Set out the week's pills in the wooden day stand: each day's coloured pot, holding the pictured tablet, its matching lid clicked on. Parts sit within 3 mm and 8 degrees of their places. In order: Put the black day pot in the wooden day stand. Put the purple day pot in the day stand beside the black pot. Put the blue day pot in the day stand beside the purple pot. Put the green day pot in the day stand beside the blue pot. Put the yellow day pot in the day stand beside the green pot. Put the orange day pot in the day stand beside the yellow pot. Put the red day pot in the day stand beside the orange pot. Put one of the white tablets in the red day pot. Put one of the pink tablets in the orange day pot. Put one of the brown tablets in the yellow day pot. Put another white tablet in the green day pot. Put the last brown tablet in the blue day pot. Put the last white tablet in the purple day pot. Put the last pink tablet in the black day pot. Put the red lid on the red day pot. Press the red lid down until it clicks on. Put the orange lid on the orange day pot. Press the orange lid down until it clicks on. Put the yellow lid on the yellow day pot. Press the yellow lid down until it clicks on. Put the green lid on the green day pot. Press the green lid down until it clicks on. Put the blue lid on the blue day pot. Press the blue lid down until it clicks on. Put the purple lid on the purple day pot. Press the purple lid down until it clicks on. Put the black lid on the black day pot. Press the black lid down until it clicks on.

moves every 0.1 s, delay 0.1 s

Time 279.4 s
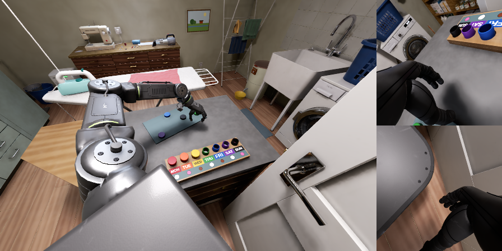C547 R543752178469587461567549557080t513490603i518589604m503590605r489590602l476588586e548629181 L513625381500600499400500493048t513491604i520431605m506430605r492466555l482467550e435560338 E548547

L503500546502475500500
L503503548501476500500
L504506549501477500500
L504511545501479500500
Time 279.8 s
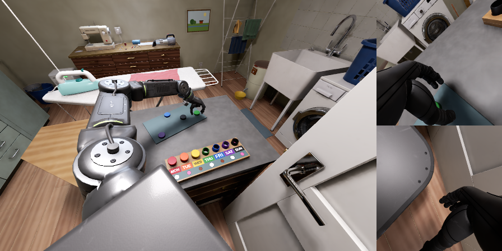C547 R543752178469587461567549557080t513490603i518589604m503590605r489590602l476588586e548629181 L514626397500600499406499465048t513491604i520431605m506430605r492466555l482467550e443562342 E548547

L503515538502482500500
L501516526502487500500
L501514515502492500500
L500509506
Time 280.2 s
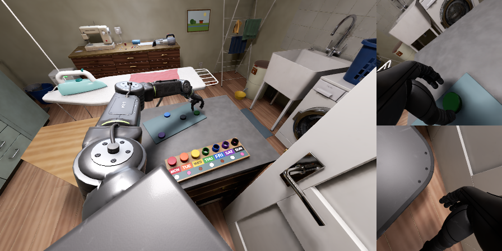C547 R543752178469587461567549557080t513490603i518589604m503590605r489590602l476588586e548629181 L515632410500600499416500446048t513491604i520431605m506430605r492466555l482467550e451566344 E548547

hold
hold
hold
L501504498
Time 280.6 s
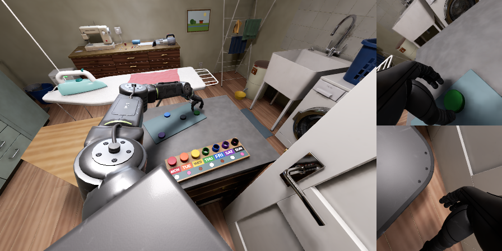C547 R543752178469587461567549557080t513490603i518589604m503590605r489590602l476588586e548629181 L515633411500600500416500445048t513491604i520431605m506430605r492466555l482467550e451567344 E548547

L500509497
L500514497
L500515498
L500513498
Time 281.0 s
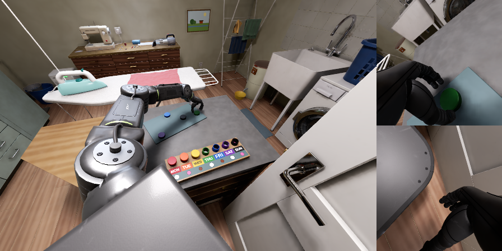C547 R543752178469587461567549557080t513490603i518589604m503590605r489590602l476588586e548629181 L515637410500600500416500445048t513491604i520431605m506430605r492466555l482467550e452569344 E548547

L500509499
L500506498
L500503499t500496500i500503500m500503500
L500501499t500494500i500505500m500508500
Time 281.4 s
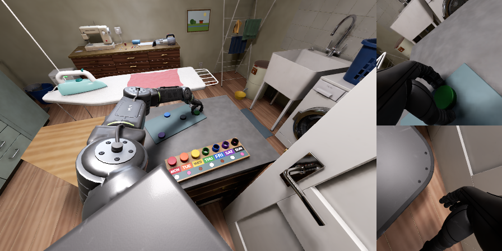C547 R543752178469587461567549557080t513490603i518589604m503590605r489590602l476588586e548629181 L515640410500600500416500445047t513491604i520431605m506431605r492466555l482467550e453570343 E548547

L500500499i500505500m500505500
Lt500496500i500505500m500505500
Lt500501500i500505500m500501500
Lt500497500i499502500m500502500
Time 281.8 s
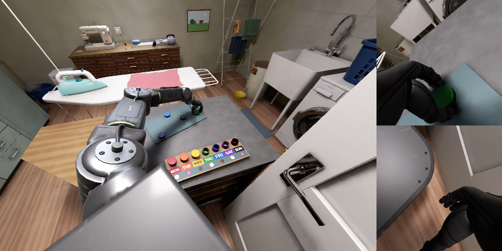C547 R543752178469587461567549557080t513490603i518589604m503590605r489590602l476588586e548629181 L515640410500600500416500445038t513487604i520437605m506436605r492466555l482467550e454570343 E548547

Lt500489498i499504499m500505498r500500498l500499498
Lt501481497i499506499m500508498l501500498
Li499507499r500500497l501500498
L500497498t501482496i499509498m499510497l501500498
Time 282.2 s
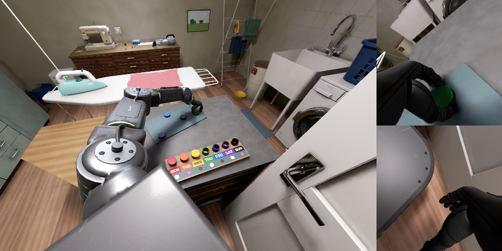C547 R543752178469587461567549557080t513490603i518589604m503590605r489590602l476588586e548629181 L515640410500600500416500445035t513484604i520437605m506437605r492466553l482467548e454570343 E548547

L500493498m499511497r500500498
L500484496500502500500r500500498l500500498e495489502
L501474491500505500500r500500498l500500498
L502466480500509500500
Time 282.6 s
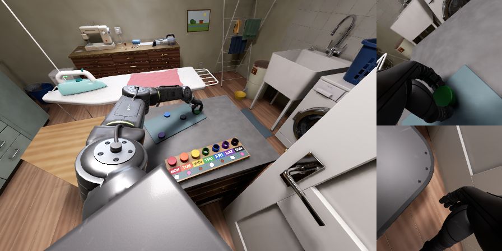C547 R543752178469587461566549557080t513490603i518589604m503590605r489590602l476588586e548629181 L515636409500600500415500447034t513485604i520438605m505438605r492466551l482467546e451567344 E548547

L503463465500513500500t501482496r500500498l500499498
L504468452500516500500
L505477441499519500500
L505487435499521500500r500499499l500499499
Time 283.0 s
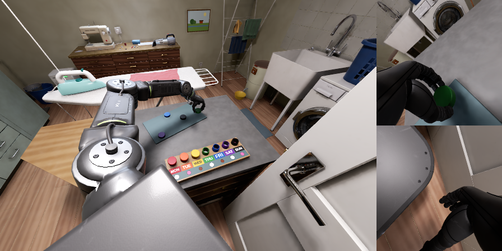C547 R543752178469587461567549557080t513490603i518589604m503590605r489590602l476588586e549628181 L517625395500600501407500463034t513485604i520438605m505438605r492466549l482466544e441561341 E548547

L506494432499522500500
L506498431499523500500
L506499431499523500500
L506499430499523500500r499499499
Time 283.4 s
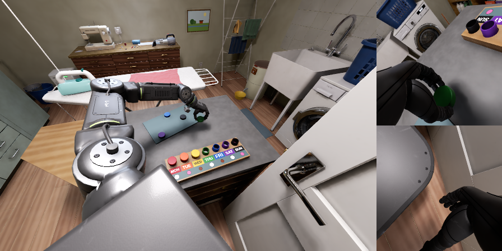C547 R543752178469587461567549557080t513490603i518589604m503590605r489590602l476588586e549628181 L519624372500600501401500488034t513485604i520438605m505438605r492465548l482465543e433559338 E548547

L506499431499523500500
L506499431499522500500
L506499432499520500500
L506499437499517500500
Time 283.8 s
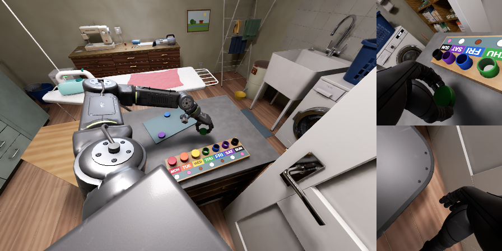C547 R543752178469587461567549557080t513490603i518589604m503590605r489590602l476588586e549628181 L521624349500600501401500514034t513485604i520438605m505438605r491465547l482465543e430558336 E548547

L505499446499513500500
L504500458499510500500
L502500470499506500500
L501500482499504500500
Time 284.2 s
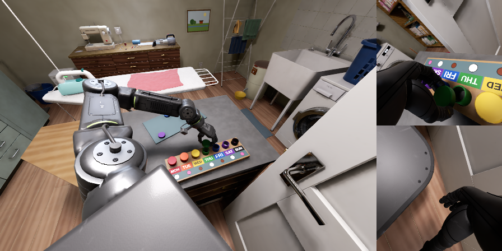C547 R543752178469587461567549557080t513490603i518589604m503590605r489590602l476588586e549629181 L522624334500600501404500527034t513485604i520438605m505438605r491465547l482465543e430559336 E548547

L501499491
hold
hold
hold
L499505499
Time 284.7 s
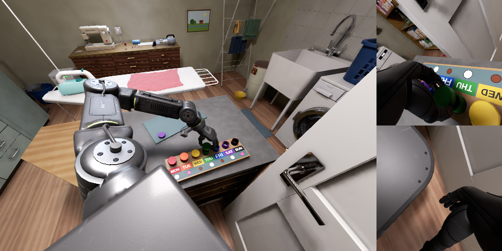C547 R543752178469587461567549557080t513490603i518589604m503590605r489590602l476588586e549628181 L523624332500600500404500529034t513485604i520438605m505438605r491465547l482465543e430559336 E548547

L498511499
L498514499
L499514498
L500512498
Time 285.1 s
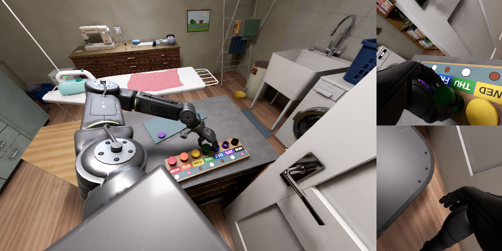C547 R543752178469587461567549557080t513490603i518589604m503590605r489590602l476588586e549628181 L522627332500600500404500529034t513485604i520438605m505438605r491465547l482465543e431560336 E548547

L500510499
L500508499
L500506499
hold
